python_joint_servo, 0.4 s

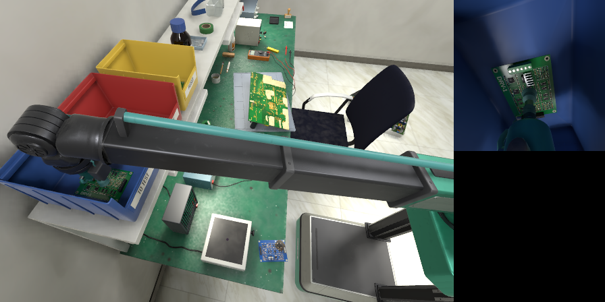R joints -10 103 265 277 0 -103 10, 1030 180 479, 0 0 -100, 0 -100 0, 40. Torso joints 691. Camera 693 328 927, 13 -55 -83, -98 -20 -1
arm.servo_j([-0.183, 1.799, 0.265, 0.277, -0.005, -1.796, 0.179])
arm.gripper.move(0.040)
torso.move(0.691)

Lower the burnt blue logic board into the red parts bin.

arm.servo_j([-0.185, 1.848, 0.267, 0.279, -0.009, -1.837, 0.180])
